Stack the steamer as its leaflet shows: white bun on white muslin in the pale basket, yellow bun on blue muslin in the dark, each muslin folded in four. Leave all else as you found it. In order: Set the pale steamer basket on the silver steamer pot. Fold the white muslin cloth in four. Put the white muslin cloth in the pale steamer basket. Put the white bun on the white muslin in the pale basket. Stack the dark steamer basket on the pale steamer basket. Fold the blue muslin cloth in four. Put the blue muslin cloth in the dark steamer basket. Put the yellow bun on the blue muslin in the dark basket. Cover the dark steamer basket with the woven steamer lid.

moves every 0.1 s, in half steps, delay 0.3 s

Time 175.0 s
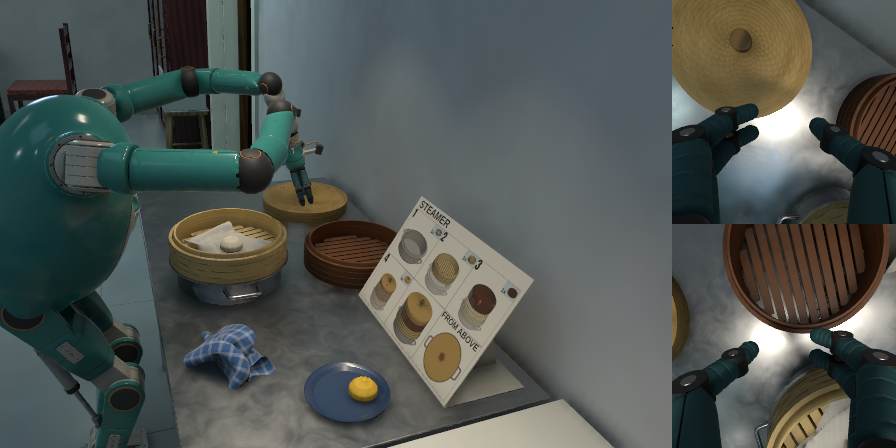C525 R489646605529595507519501402048t500467646i512532647m488532647e463604525 L477640668531595508567484428048t500533645i512468647m488468646e391592694

R567528559503494484500 L558548575520538490500
R556524549502496486500 L548542566518532491500
R541518536502498488500 L535530549514524494500
R528512525502498492500 L526520531509516497500
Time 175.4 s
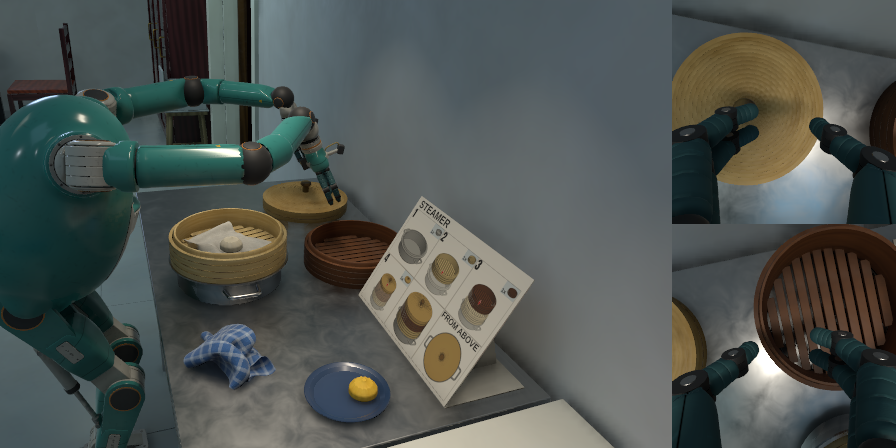C525 R507652620539591510524500403048t500467646i512533647m488532647e460605542 L490651686540591511541493409048t500533645i512468647m488468646e393599693

R515504513 L514510515505508497500
R505502504
R502500501501500498500
hold
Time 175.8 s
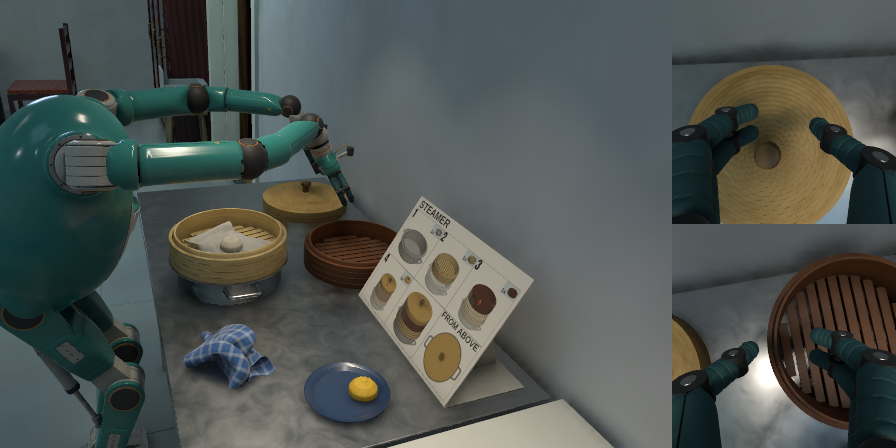C525 R515655628545589512525500403048t500467646i512533647m488532647e457606553 L498657695545589512526500403048t500533645i512468647m488468646e396604690

B500500499
B500502491
B499504477
B498507462
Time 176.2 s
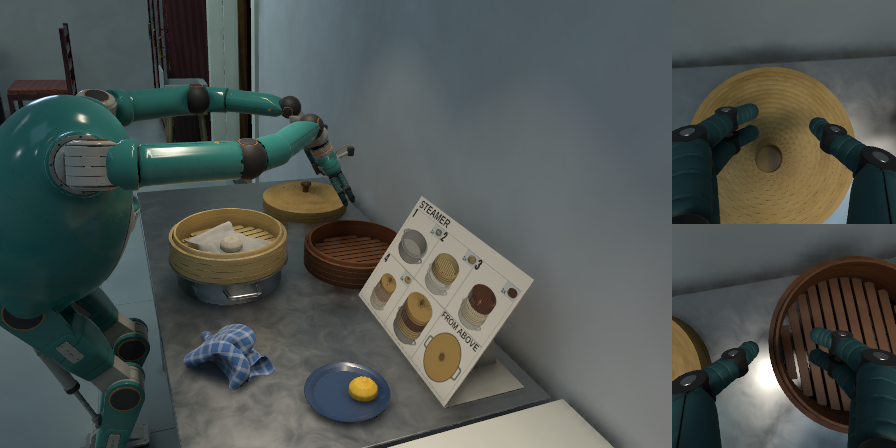C525 R516655628545588512525500403048t500467646i512533647m488532647e456607554 L498657696545588512526500403048t500533645i512468647m488468646e396605690

B498510449
B498512439
L500500500 B498512433
B498512432
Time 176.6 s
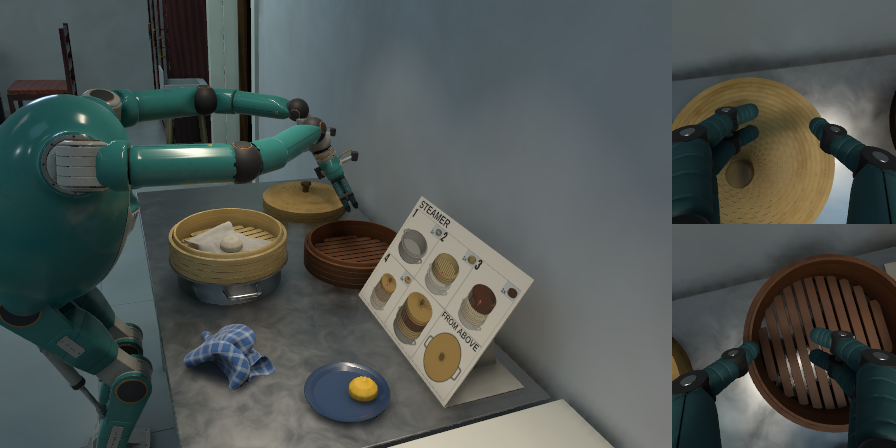C525 R519655615546588508517500401048t500467646i512532647m488532647e454607548 L507657684546588508517500402048t500533645i512468647m488468646e403605688

B498512435
B498511443
B498509454
B498506468
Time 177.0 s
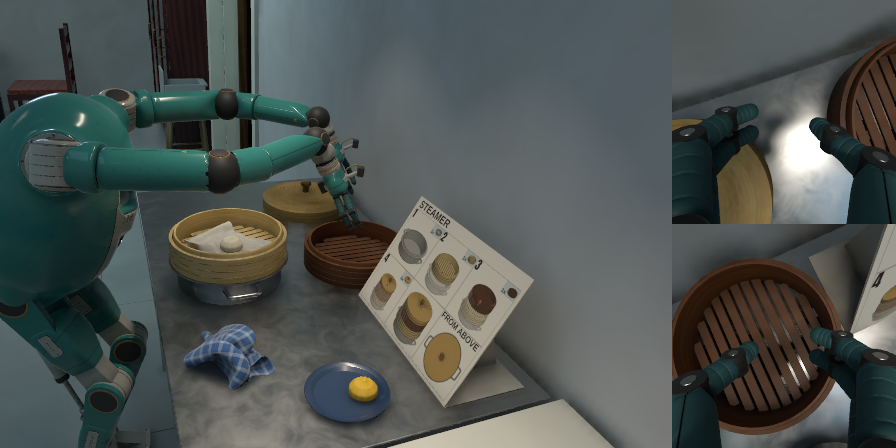C525 R521655583547588499497500400048t500467646i512533647m488532647e445607531 L524657653547588499497500400048t500533645i512468647m488468646e423605679

B499503483
hold
hold
hold
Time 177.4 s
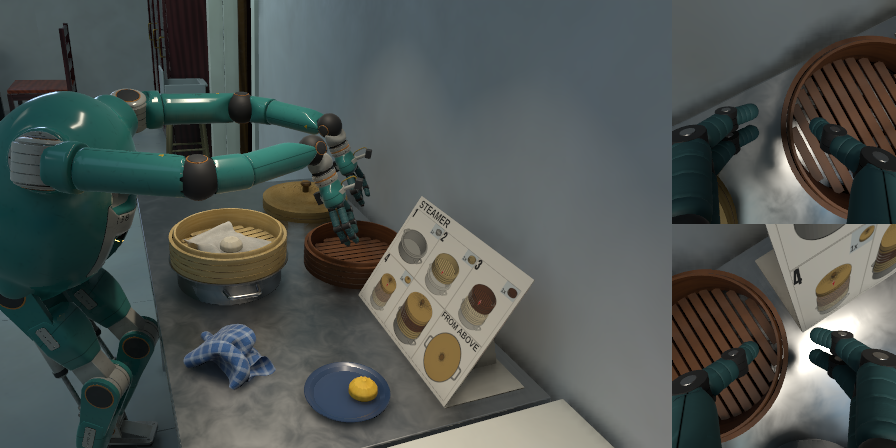C525 R520655564546588493484500401048t500467646i512533647m488532647e436607520 L530657633546588493484500401048t500533645i512468647m488468646e435605669

hold
R500502500 L500502500
R499514502 L499510502
R501528503 L499518502
R501532503500498500500 L501522503
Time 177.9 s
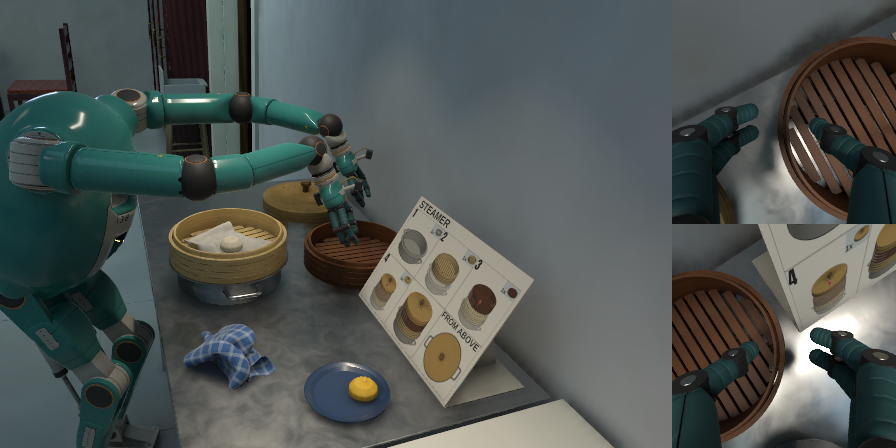C525 R520655563546588492484500401048t500467646i512533647m488532647e435607520 L531657632546588493484500401048t500533645i512468647m488468646e436605669

R501528503 L501518503
R499518502 L499510502
hold
R500500500
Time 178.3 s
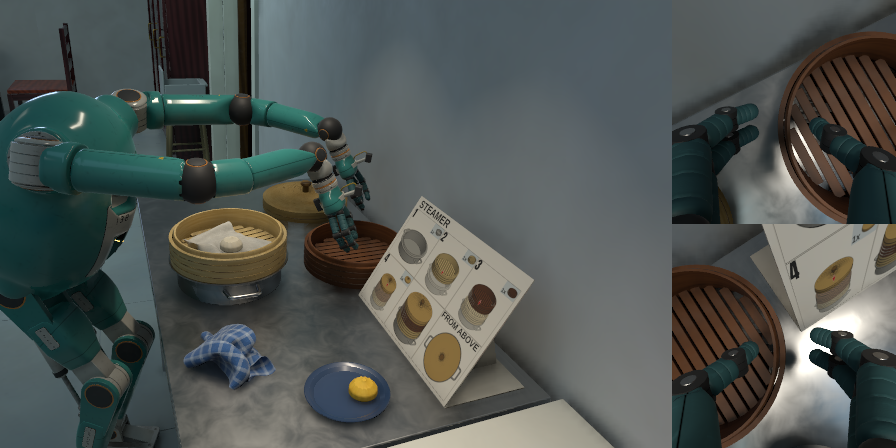C525 R520660564546588493484500401048t500467646i512533647m488532647e435609520 L531661633546588493484500401048t500533645i512468647m488468646e436606669

hold
R500502500 L500504500
R499516504 L501518498
R498534508 L503534499
R498548508 L502548501
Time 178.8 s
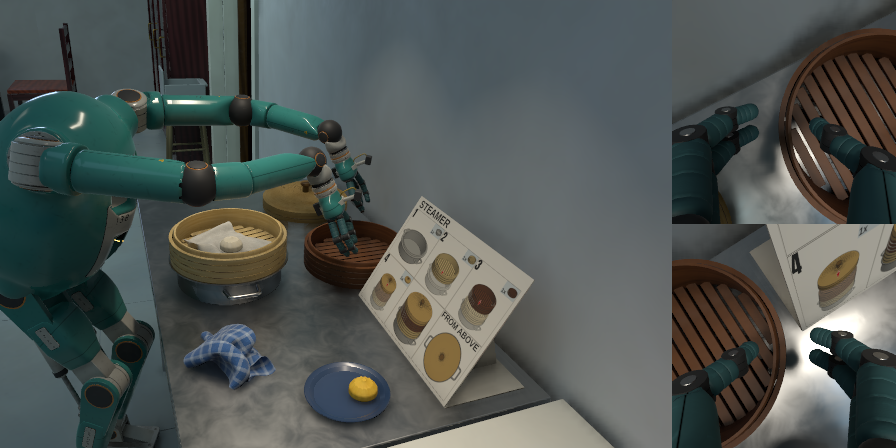C525 R520662564546588493485500401048t500467646i512533647m488532647e435610520 L531662633546588493484500401048t500533645i512468647m488468646e436607669

R498554506 L502552501
R499552504 L499552497
R500546500 L501546498
R500538500 L500540500
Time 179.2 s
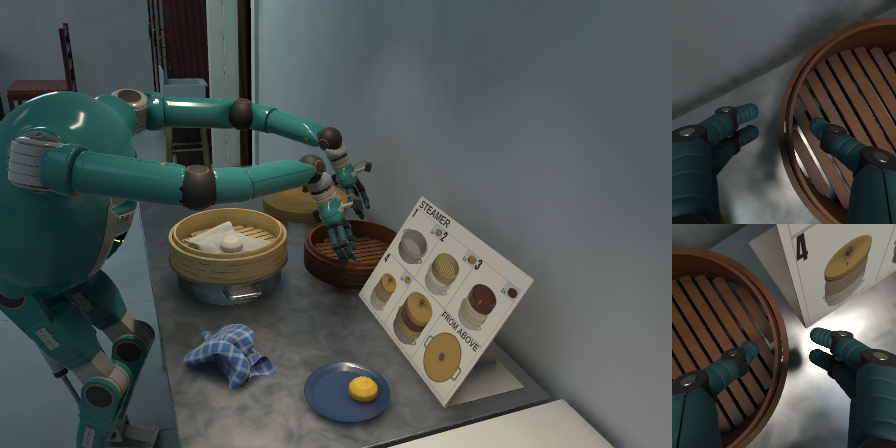C525 R519669565546588493485500401048t500467646i512533647m488532647e435614522 L531669633546588493484500401048t500533645i512468647m488468646e436610668

R500532500 L500530500
R500518500 L499516502
hold
R500500500 L500500500
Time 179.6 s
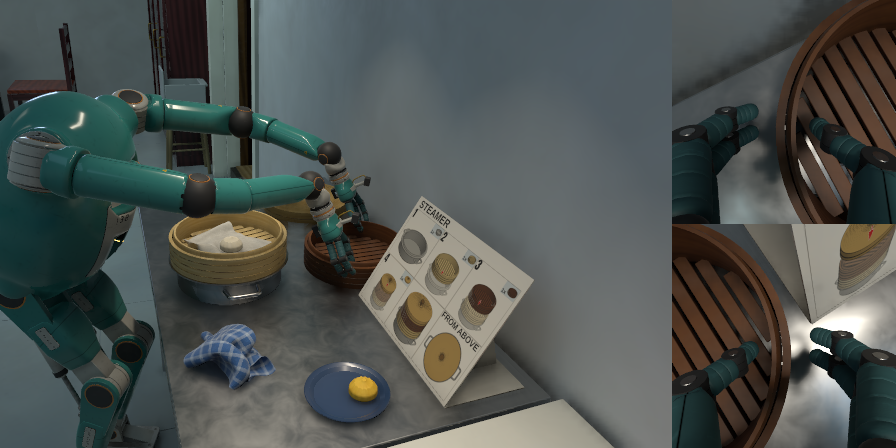C525 R519679565546588493485500401048t500467646i512533647m488532647e434619524 L531679632546588493484500401048t500533645i512468647m488468646e436616666

R500500500
Rt500504500i500495500m500495500 Lt500496500i500504500m500504500
Rt500505500 Lt500495500i500505500m500505500
Rt500505500i500494500m500495500 Li500505500
Rt500505500i500494500m500495500 Lt500495500i500505500m500505500
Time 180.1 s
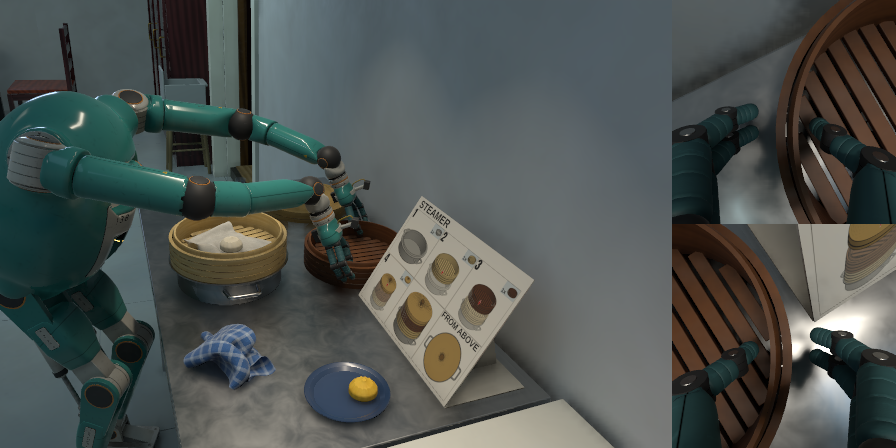C525 R519681565546588493485500401048t500467646i512533647m488532647e433620524 L531681633546588493484500401048t500533645i512468647m488468646e436617666

Rt500505500i500494500m500495500 Lt500495500i500505500m500505500
Rt500505500i500494500m500495500 Li500505500m500505500
Rt500505500i500494500m500495500 Lt500496500i500505500m500505500
Rt500505500i500494500m500495500 Lt500496500i500505500m500505500
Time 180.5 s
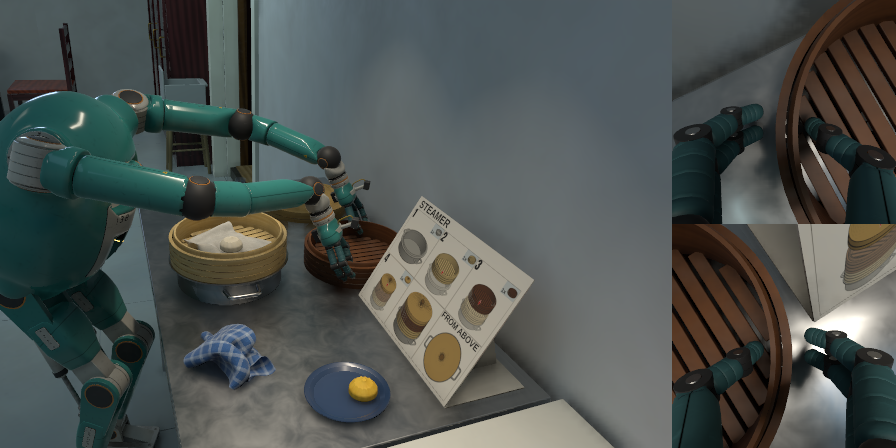C525 R519681565546588493485500401037t500472646i512526647m488527647e434620524 L531681633546588493484500401038t500528645i512473647m488473646e436617666

Rt500505500i500494500m500495500 Lt500496500i500505500m500505500
Rt500505500i500494500m500495500 Lt500496500i500505500m500505500
Rt500505500i500494500m500495500 Lt500496500i500505500m500505500
Rt500505500i500494500m500495500 Lt500496500i500505500m500505500
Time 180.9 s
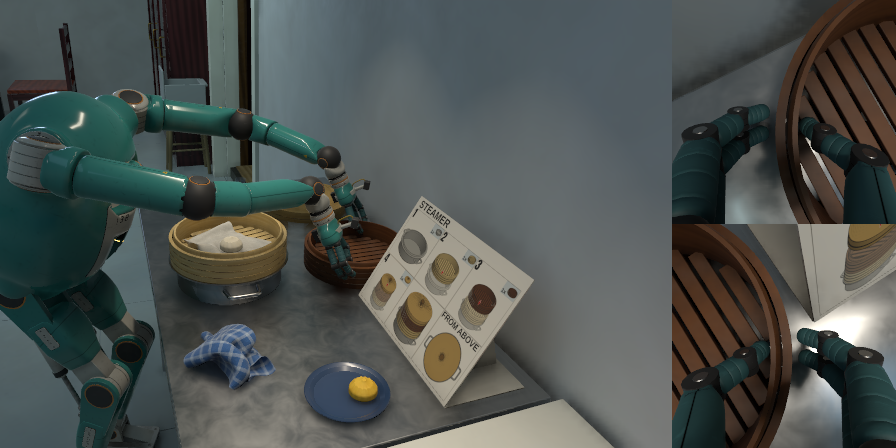C525 R519681565546588493485500401024t500479646i512519647m488521647e434620524 L531681633546588493484500401026t500523645i512479647m488479646e436617666

Rt500500499i500494500m500494500 Lt500496500i500505500m500505500
Rt500499500i500499500m500494500 Lt500496500i500505500m500505500
Ri500499499m500494500 Lt500501500i500505500m500505500
Rt500507498i500494497m500497498 Lt500496499i500504499m500503499
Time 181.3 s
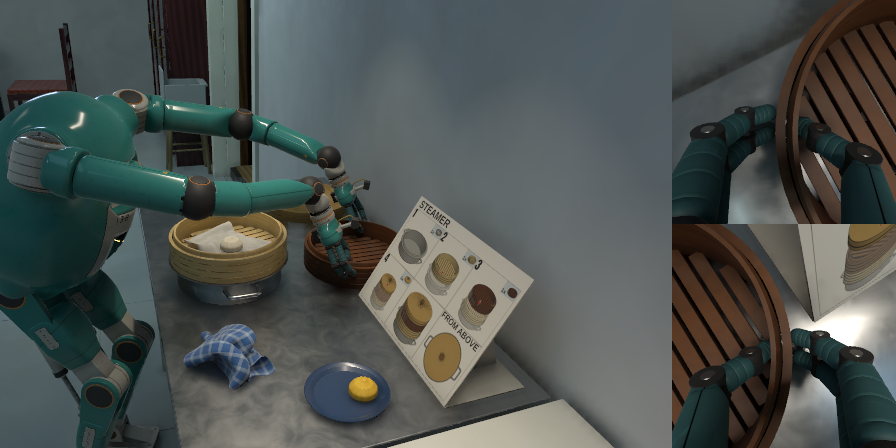C525 R519681566546588493485500401014t500484646i512513647m488515647e434620524 L531681633546588493484500401016t500518645i512485647m488485646e436617666

Rt500518493i500486494m500490495 Lt500485493i500511495m500510495
Rt500526487i500479491m500482491 Lt500475487i500517491m500517491
Rt500527485i500478489m500480490 Lt500473486i500520490m500519491
Lm500519491
Rt500526486 Lt500475487
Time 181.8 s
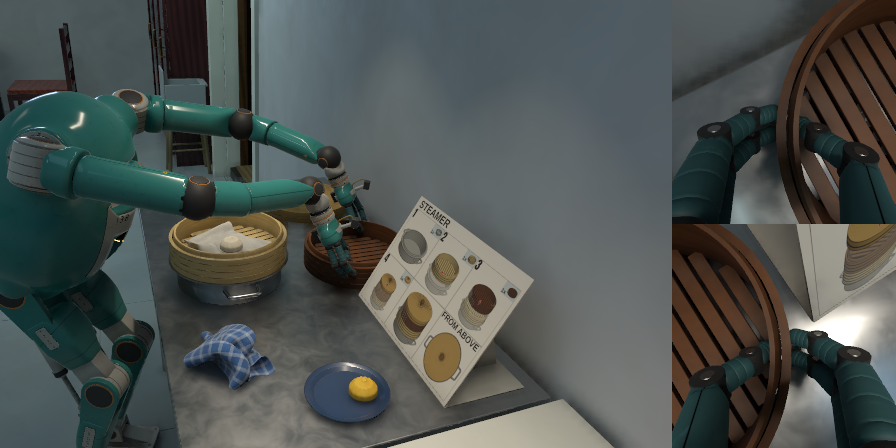C525 R519681565546588493485500401010t500484646i512511647m488511647e434620524 L531681633546588493484500401010t500516645i512489647m488488646e436617666

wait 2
R500480500 L500480500
R500460500 L500460500
R500436500 L500436500498500499500
R497422501 L498422499
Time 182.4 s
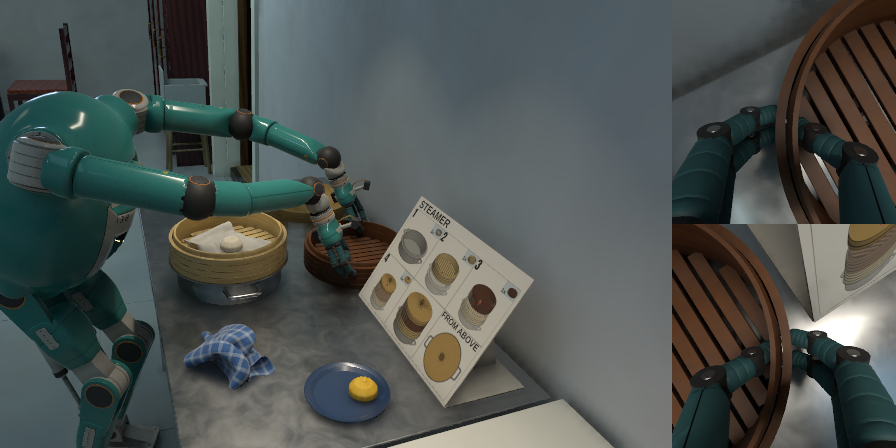C525 R519681565546588493484500401009t500485645i512511647m488511646e434620524 L531681633546588493484501401009t500515645i512489646m488489646e436617666

R500410500 L500410500
R498410499 L500410500
R497410501 L500410500
R500410500 L500408500
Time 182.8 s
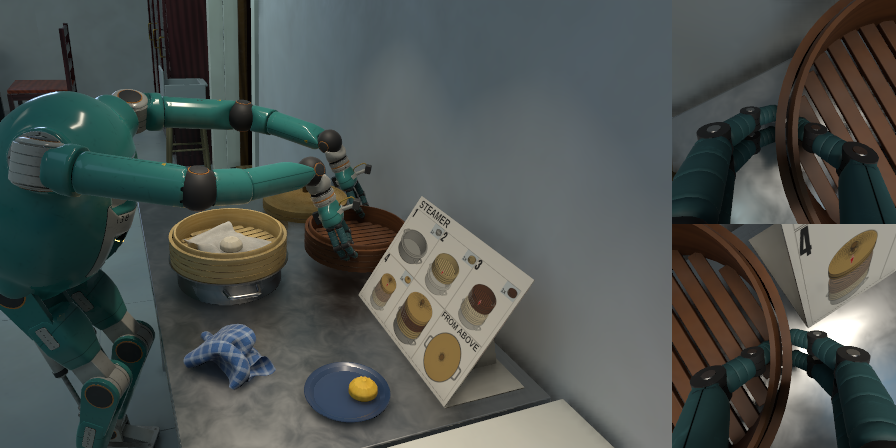C525 R519666565547588493484500401009t500485645i512511647m488511646e435613522 L531666633547588493484500401009t500515645i512489646m488489646e436611668

R500410500 L500408500
R499410502 L502410501
R499414502 L502416501500498500500
R498422499 L500424500
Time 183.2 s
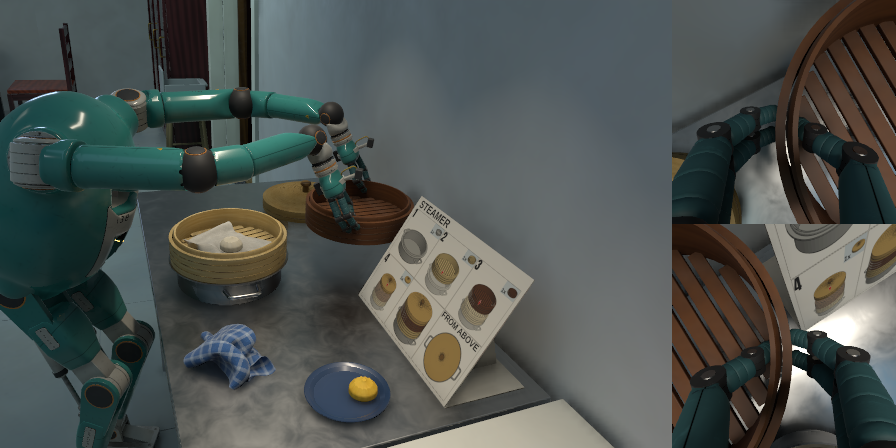C525 R519647565546588493484500401009t500485645i512511647m488511646e435603521 L531647633546588492484500401009t500515645i512489646m488489646e436601669

R498440499 L500440500
R500460500 L500458500
R500480500 L500480500
hold
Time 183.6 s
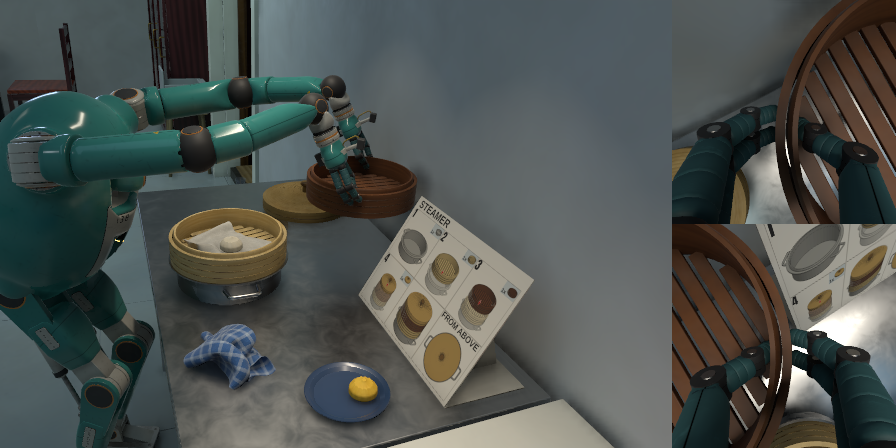C525 R519629565546588493485500401009t500485645i512511647m488511646e434593524 L531629633546588493484500401009t500515645i512489646m488489646e436592666

hold
hold
R485498493500496500500 L479498493500496500500
R471498487500492500500 L457498484500494500500
R458498480502490501500 L432496476500490500500
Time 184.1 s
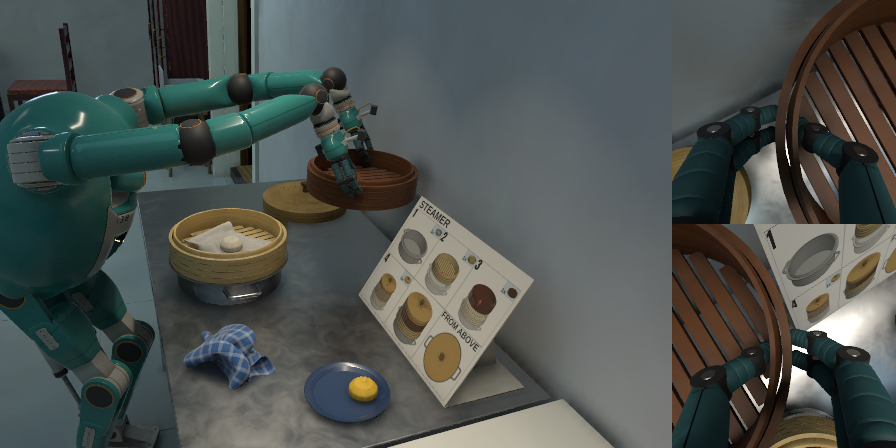C525 R519625566546588492484500401009t500485645i512511646m488511646e434590526 L531625633546588493484500401009t500515645i512489646m488489646e436590665

R446498477502488501500e496516421 L415496469498488499500
R438500476502486501500 L408498467498486499500
R438498476500484500500 L405500464497486501500
R438496476500484500500 L403496461497486501500
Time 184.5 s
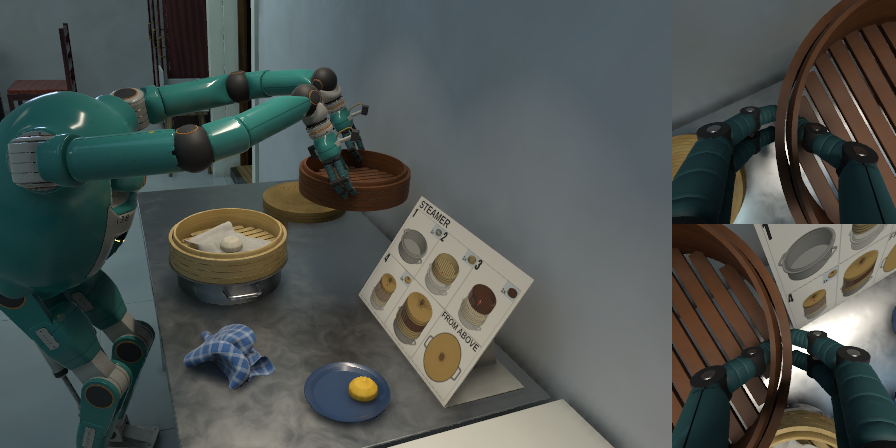C525 R514625563547588494489500401009t500485645i512511647m488511646e434591515 L523625630547588495489501401008t500514644i512489646m488488646e433589672

R438498478502484501500 L403496461499486502500i500521489m500521490e484482518
R437500480503484503500m500479490 L405496462499488502500e489480509
R437498480501484503500 L406496460497488501500e492482504
R437500480501482503500 L404498459497486501500
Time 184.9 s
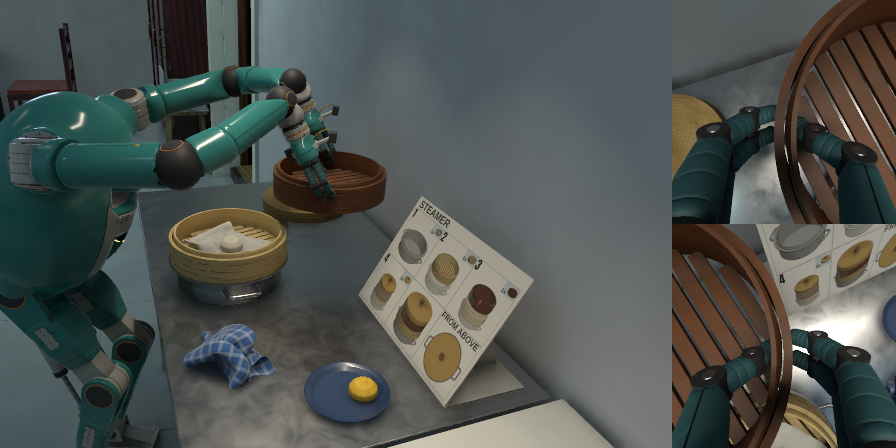C525 R503625557548588498498499400009t500486645i512511647m488511646e431593498 L505625625547588500499500400008t500514644i512488646m488488646e428587681

R436498482502482501500 L404496459497486501500
R437498480502484501500 L406496460497486501500
R436498482502484501500 L406496460497486501500t500478488i500523489
R437498480501484503500 L406496460497486501500
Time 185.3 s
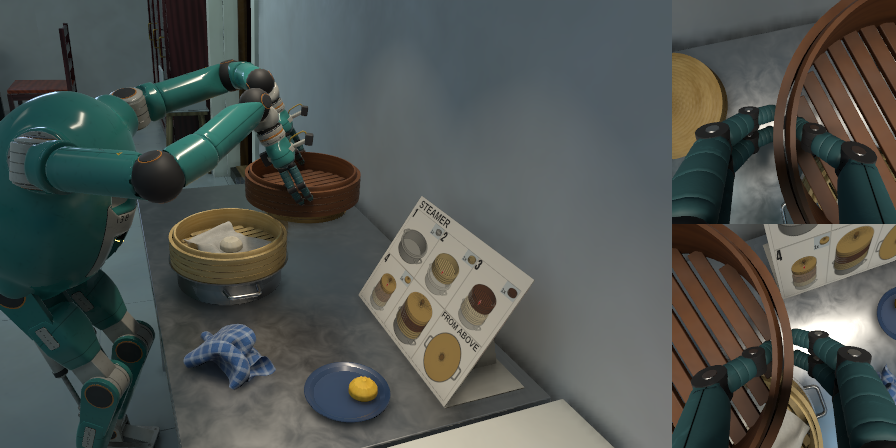C525 R487625550547588504510499401009t500486645i512512647m488512647e425594484 L481625617547588506511500401008t500513644i512488646m488487646e426583683

R437498480501484503500 L406496460498486499500e516474457
R439498481502482501500 L406498460500486500500
R437498480502482501500 L407496462499488502500
R440498479501484503500 L411496463497488501500e495430444
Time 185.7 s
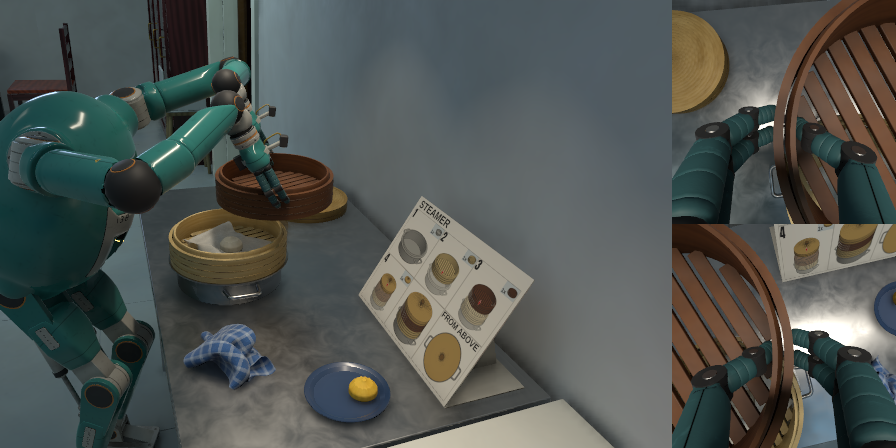C525 R474625543546588509521499402008t500486645i512512647m488512647e418595472 L460625610546588511522500403008t500513644i512488646m488487646e428580679

R445498481501486503500 L416498467497486501500e490422440
R457496484502488501500 L433496475499488502500e500458448
R470498488502492501500 L455496482499494502500e502480461
R485502495 L480500491500496500500
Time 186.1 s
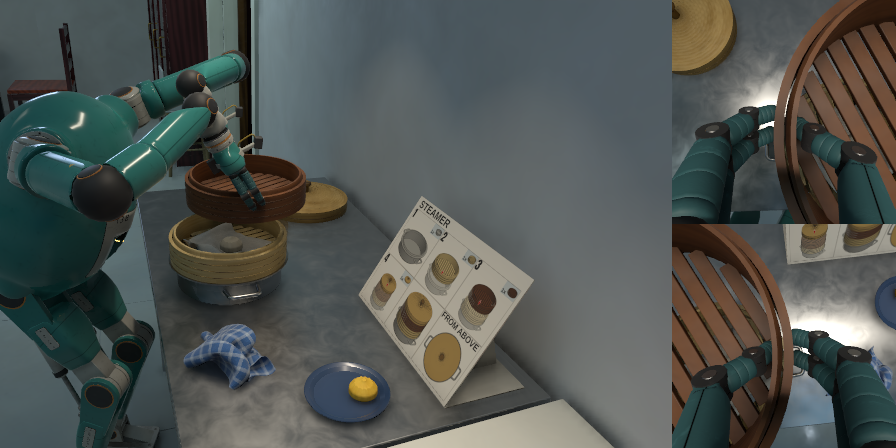C525 R461625538545588514532499405009t500486645i512512647m488512646e408594462 L440625603545588515532500405008t500513644i512488646m488487646e430571667

L495498496498498499500
hold
Rt500524487i500477490m500478489
R500500500 L501500498
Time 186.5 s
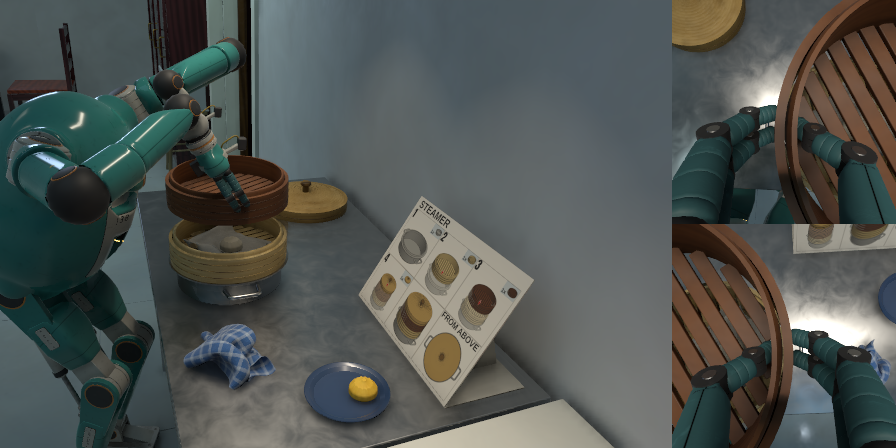C525 R454625535544588517537500407009t500486645i512512647m488512646e402593457 L429625599544588518537500407008t500514644i512489646m488488646e429564659

R500514500 L499514497
R499530502 L499530497
R499542502 L500542500
R499548502 L500548500
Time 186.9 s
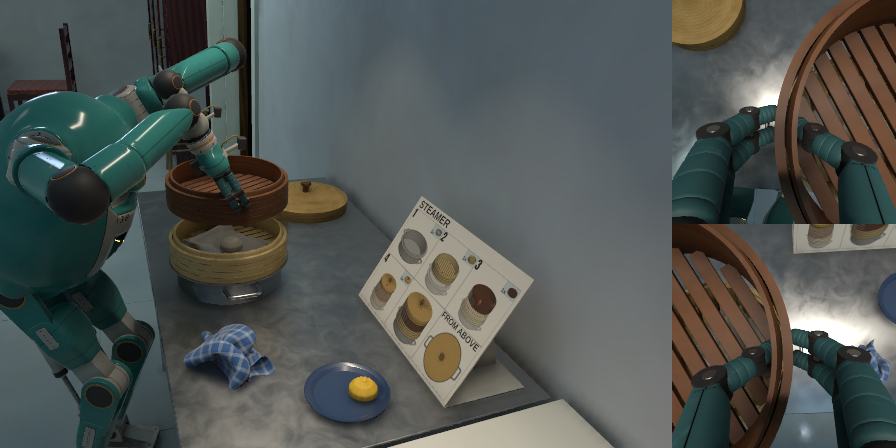C525 R454625535544588517537500407009t500486645i512512647m488512646e402593457 L429625599543588518538500407008t500514644i512488646m488488646e430565659

R497544501 L498542499
R498530499 L499530497
R498514499 L499514497
R499504502
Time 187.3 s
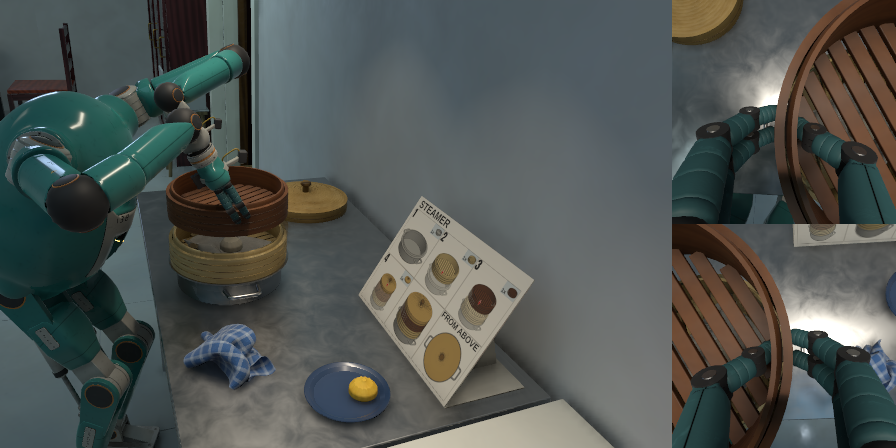C525 R454634535544588517537500407008t500486645i512511647m488512646e402597457 L429634599543588518538500407008t500514644i512488646m488488646e433570657

hold
hold
R498516499 L501516498
R497532497 L499532496
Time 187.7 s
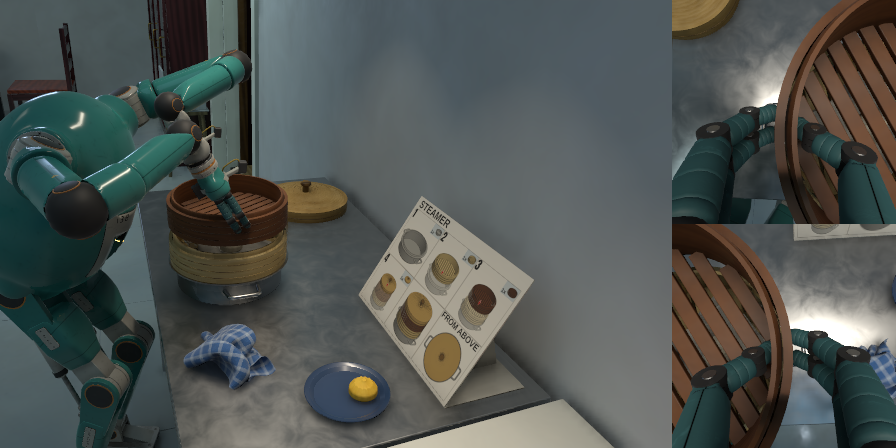C525 R454638535544588517537500407008t500486645i512511647m488512646e402599456 L429638599544588518538500407008t500514644i512488646m488488646e434572656

R499534497 L499534496e507516485
R498528499 L499526497
R497524501 L498522499
R497518501 L500518500
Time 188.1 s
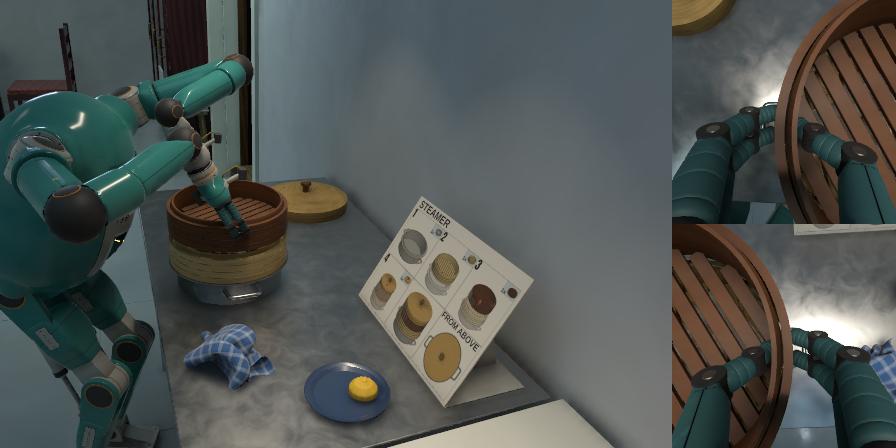C525 R454643535544588517537500407008t500486645i512511647m488512646e401601456 L429643599543588518538500407008t500514644i512488646m488488646e435575654

R500510500 L500510500
hold
hold
R500506500t500519491i500483493m500483492 L501502498t500483492i500517492m500516493
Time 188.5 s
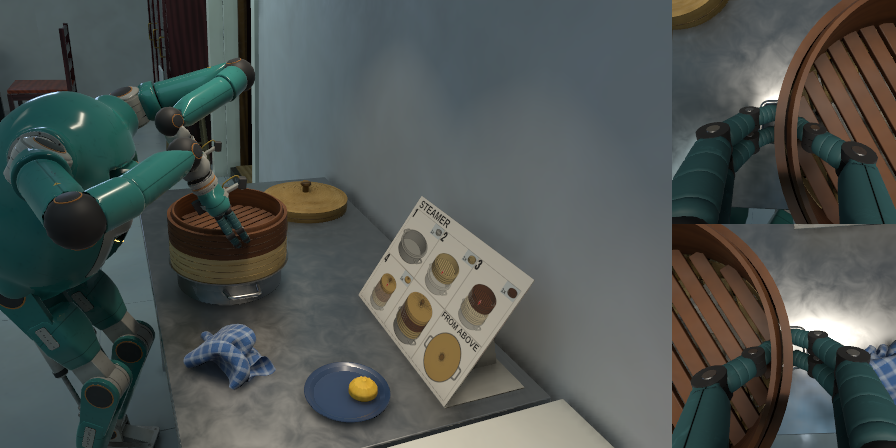C525 R454647535544588518537500407008t500486645i512511647m488512646e401604455 L429648599544588518538500407008t500514644i512488646m488488646e436578653

Rt500507498i500494498m500494498 Lt500494498i500506498m500506498
Rt500499500i500501500m500501500 Lt500501500i500499500m500499500
Rt500498500i500502500m500502500 Lt500502500i500498500m500498500
Rt500497500i500503500m500503500 Lt500503500i500497500m500497500
Rt500496500i500503500m500503500 Lt500504500i500497500m500497500
Rt500488500i500514499m500513500 Lt500513501i500486500m500487500
Rt500481500i500520499m500519500 Lt500518501i500481500m500481500
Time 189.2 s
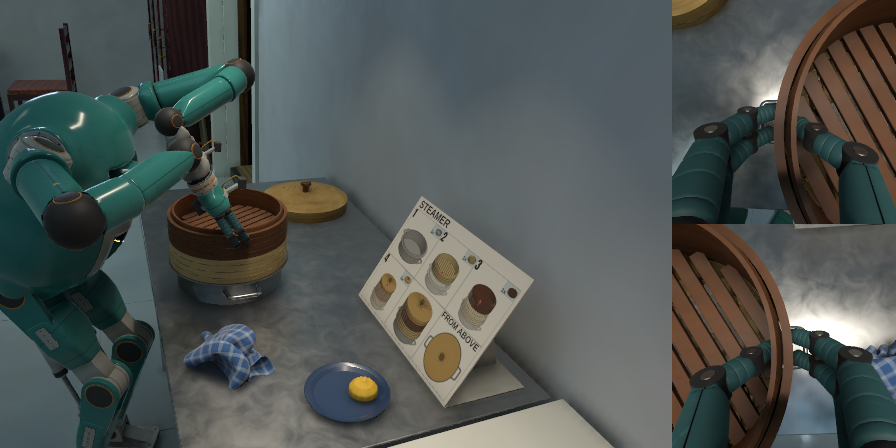C525 R453648535544588518537500407013t500484645i512514647m488514647e401604455 L429648598544588517538500407013t500515645i512486647m488485646e437578653

Rt500486500 Lm500484500
Rt500492500i500510500 Lm500491500
hold
Ri500501500
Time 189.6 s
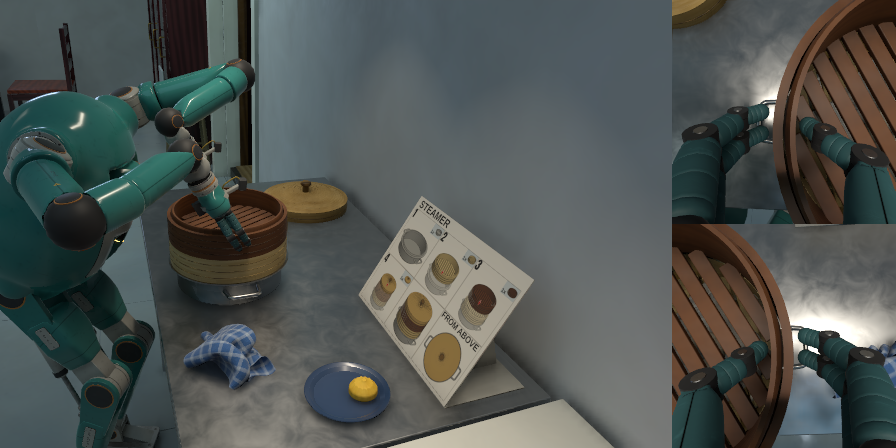C525 R453648535544588518537500407035t500473646i512525647m488524647e401604455 L429648598544588517538499407035t500527646i512475647m488474647e437578653

hold
hold
R500482500t500503500i500498500m500498500 L500480500t500508500i500492500m500492500
R500458500t500512498i500491499m500491499 L500458500t500517500i500484500m500484500
R500434500499502502500t500503500i500498500m500497500e505462506 L502436501499500502500t500519500i500482500m500481500
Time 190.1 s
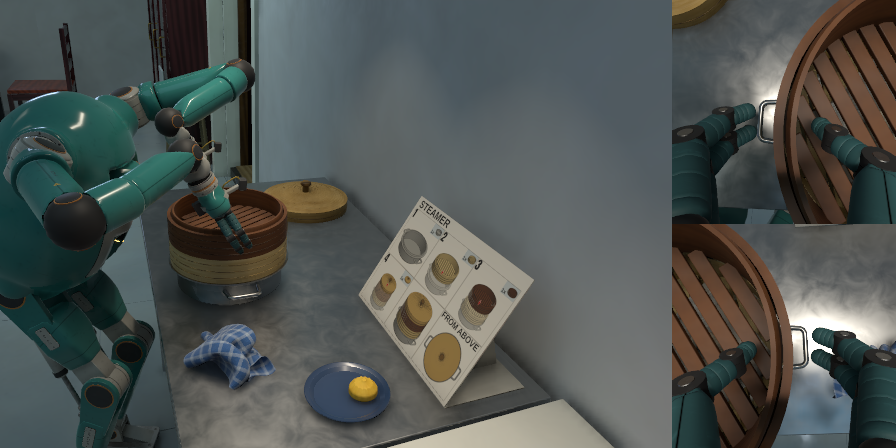C525 R454648535544588518537500407052t500465646i512534647m488534647e401604455 L429648598544588517538500407052t500535646i512465647m488466647e437578653

R500424494503508505500t500513497i500490498m500490498 L505424506494496506500
R506438466508526515500t500496501i500501501m500501501 L520438536477480520500e469510610
R512464435511546526500t500496501 L539464569459466535500e447550668
R519482414511554531500i500504501m500504501 L554484595455460544500
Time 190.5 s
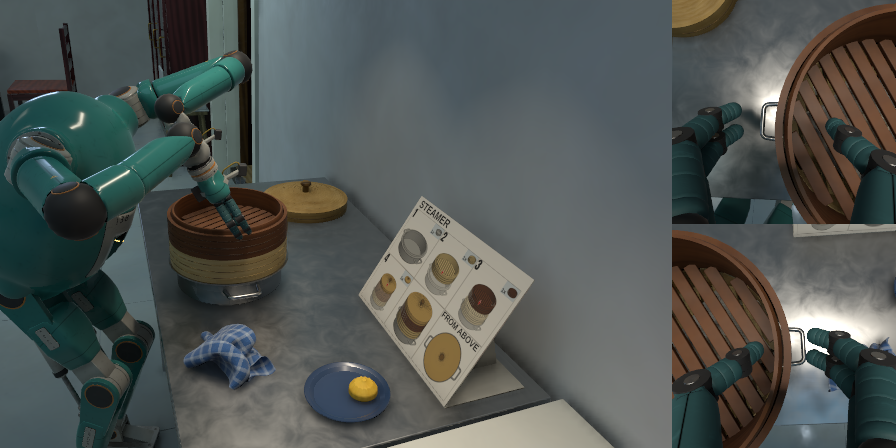C525 R454637535543588517536501407041t500472645i512530646m488529646e401599456 L429637599543589517538499407085t500552646i512450647m488450647e434573655

R519494399512556529500 L560496603458460546500
R518508390508560528500 L554506595463462545500
R518514388506562529500m500501500 L546510582468464542500
R519530393502562528500 L529522553477472535500
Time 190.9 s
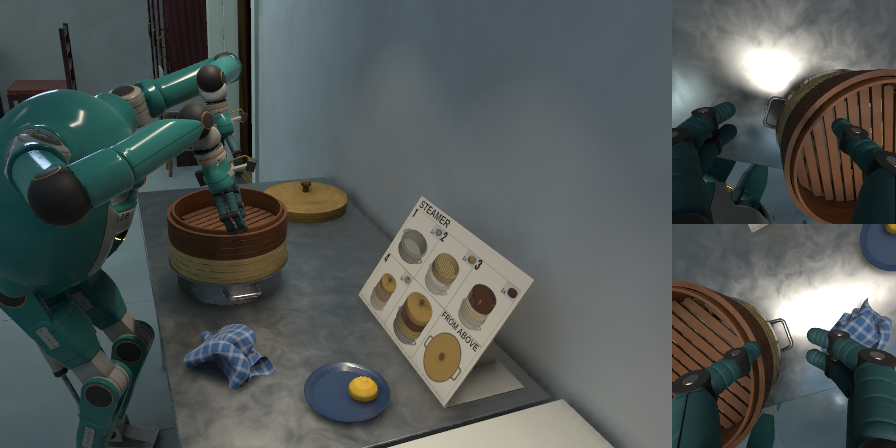C525 R456630519530594512501512401043t500469646i512530647m488529647e397593454 L437630614514599496562488422092t500555646i512446647m488446647e422578686

R517544399500562527500 L514534523486480525500
R516546409497556522500 L505536506490486518500
R513540425496546518500 L502530501493490515500
R509530446496534513500 L500522500494494511500
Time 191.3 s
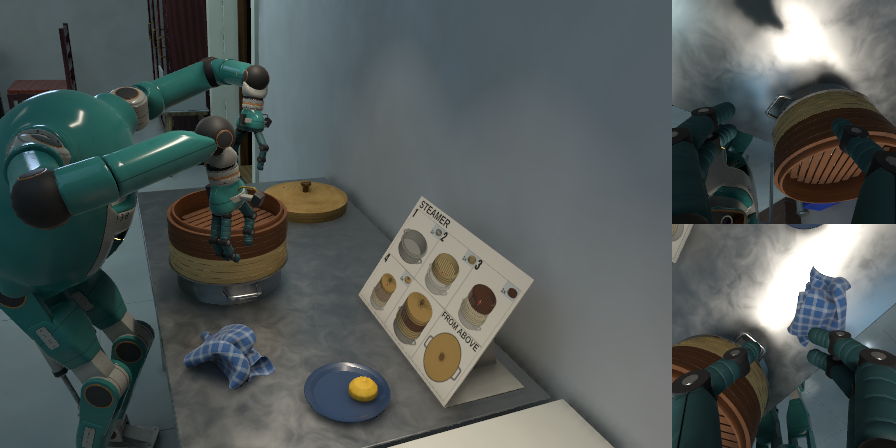C525 R460635495514599505453511412044t500469646i512530647m488530647e392593451 L445634628489596474581494442092t500555646i512446647m488446647e407585703

R508520463495524509500 L500516500498496508500
R504510480496512505500 L500506500499498504500
L500502500
R500500500
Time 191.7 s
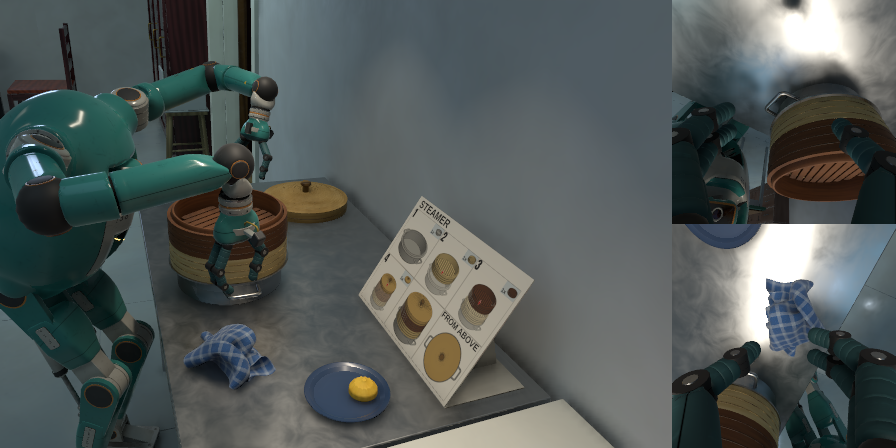C525 R463643480501600501427502432045t500469646i512530647m488530647e393596451 L445639628481593468585499447092t500555646i512446647m488446647e407589704

hold
Rt500504500i500496500m500496500
R505510497500486500500t500504499i500497499m500497499
R513524493500468500500t500512497i500491498m500491498
R523538488500448500500t500503500i500498500m500498500
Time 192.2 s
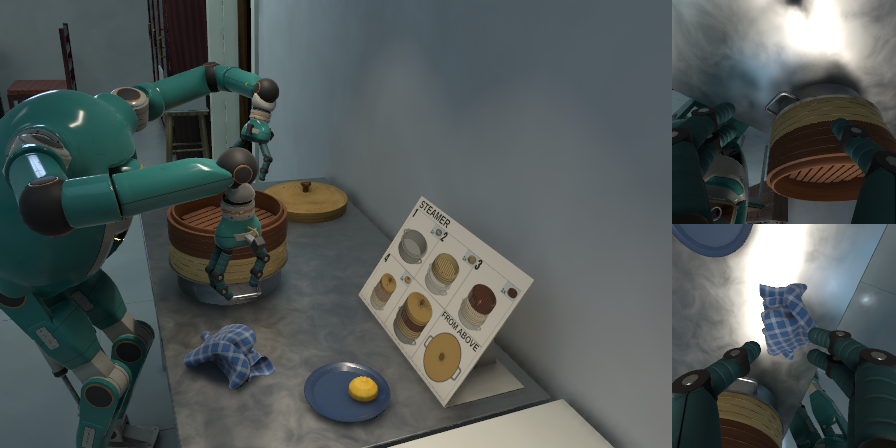C525 R463644478500600500425500434044t500469646i512530647m488530647e394596452 L445640628480593468585500448092t500555646i512446647m488446647e408589703

R528550484500430500500t500509498i500492499m500492499
R531558482500420500500t500496501i500501501m500502501
R533560483498416499500t500496501i500502501
R533564483498414499500
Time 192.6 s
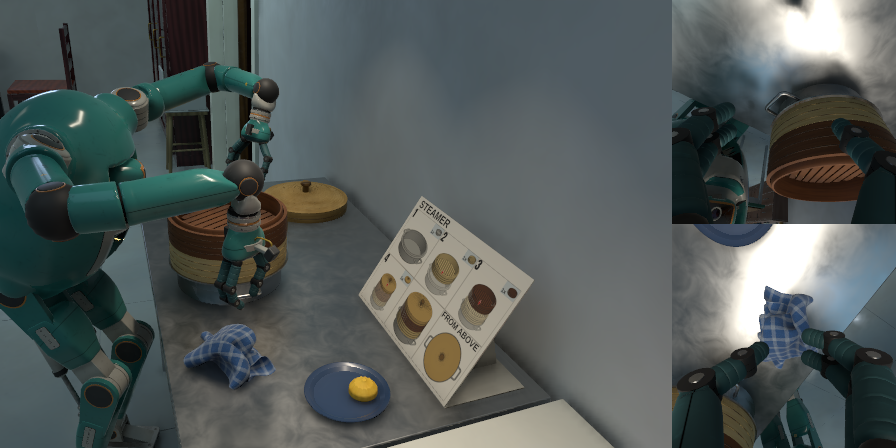C525 R467650477500600500448500415031t500477644i512525646m488524646e396599452 L445640629480593468585500448092t500555646i512446647m488446647e408589703

R531566482500416500500
R526572485501430498500
R518578489501450498500
R511578493498472499500
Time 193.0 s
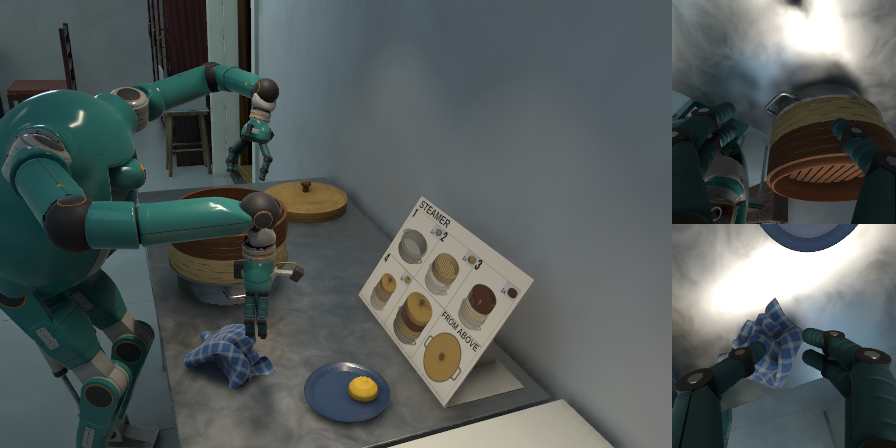C525 R474664473499600500509500400034t500474645i512525647m488525647e400605455 L445640629480593468585500448092t500555646i512446647m488446647e408589703

R505572497498488499500
R500558500
R500542500
R499528504
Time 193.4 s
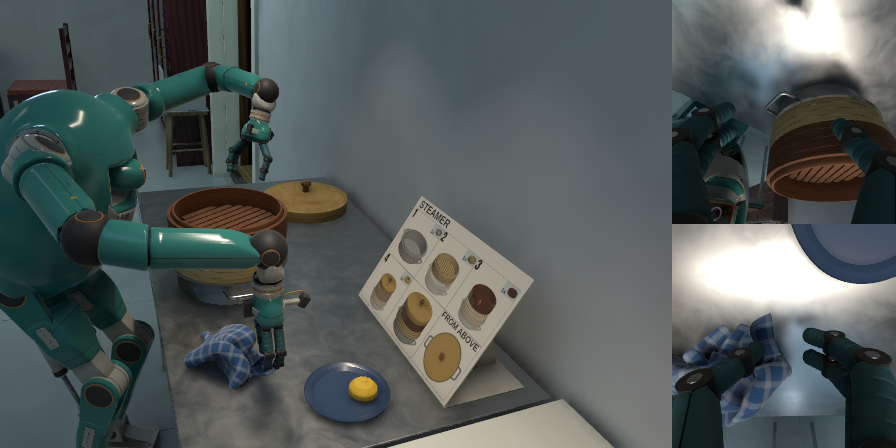C525 R477681471500600500540500408035t500474645i512526647m488526647e404613459 L445640628480593468585500448092t500555646i512446647m488446647e408589703

R498516508
R493506515
R488502524
R488502525
